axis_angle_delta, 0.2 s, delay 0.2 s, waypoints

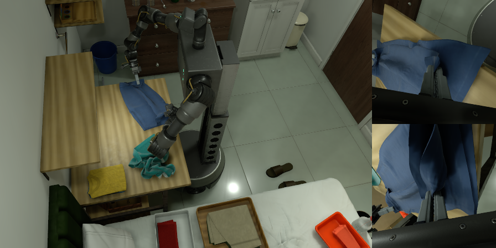R 393 -337 792, -15 63 -76, 11 -76 -64, 4. L 203 -43 799, 15 -63 -76, -25 72 -64, 4. Base. Camera 330 1163 2429, -12 -55 -82, -99 14 5

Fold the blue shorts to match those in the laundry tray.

right position: -0.2 -0.1 -0.3; rotation: -0.28 0.53 0.80 1.9; gripper: 0.2
left position: -0.2 -0.1 -0.4; rotation: -0.01 0.56 -0.83 1.8; gripper: 0.1
base: 0.0 0.0 0.0
